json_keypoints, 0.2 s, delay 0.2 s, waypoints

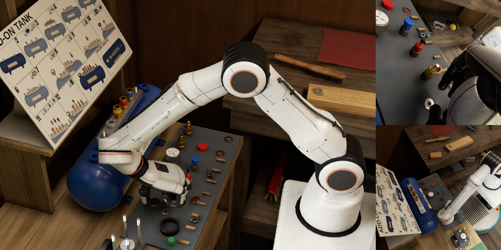R 513 -15 42, 0 0 -100, -86 -51 0, 18, tips 24 39 154, 24 94 156, 9 62 105, -14 57 94, -30 56 84. Base. Camera 187 1088 1263, 18 -76 -63, -97 -24 1
{"arm": {"points": [513.4, -15.2, 162.3, 529.3, -4.9, 42.3, 496.7, -24.4, 42.3], "thumb": [23.9, 38.7, 154.2], "index": [24.3, 94.4, 156.3], "middle": [8.6, 61.6, 105.4], "ring": [-14.1, 57.0, 93.7], "little": [-29.9, 55.5, 84.5]}, "base": [0.0, 0.0, 0.000]}

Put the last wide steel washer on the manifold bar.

{"arm": {"points": [513.4, -15.2, 137.3, 528.2, -5.5, 17.3, 497.8, -23.7, 17.3], "thumb": [23.8, 41.7, 154.2], "index": [24.3, 91.4, 156.3], "middle": [8.5, 61.9, 104.9], "ring": [-14.2, 57.0, 93.5], "little": [-29.8, 55.8, 83.7]}, "base": [0.0, -0.1, 0.000]}
